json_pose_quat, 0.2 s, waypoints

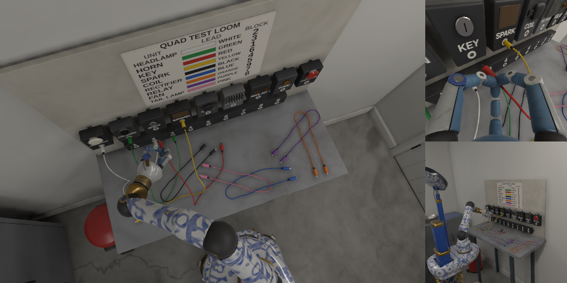R 617 200 191, 72 -57 -41, -70 -59 -40, 0, tips 0 -7 130, 8 3 133, -8 3 133. Base. Camera 258 120 1225, 30 -10 -95, -31 -95 0
{"arm": {"position": [0.617, 0.200, 0.191], "rotation": [0.057, 0.709, -0.448, 0.542], "gripper": 0.000, "thumb": [0.000, -0.007, 0.130], "index": [0.008, 0.003, 0.133], "middle": [-0.008, 0.003, 0.133]}, "base": [0.000, 0.000, 0.000]}

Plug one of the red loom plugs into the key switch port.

{"arm": {"position": [0.643, 0.203, 0.186], "rotation": [0.052, 0.709, -0.439, 0.549], "gripper": 0.012, "thumb": [0.000, 0.006, 0.119], "index": [-0.015, -0.009, 0.109], "middle": [0.015, -0.009, 0.109]}}
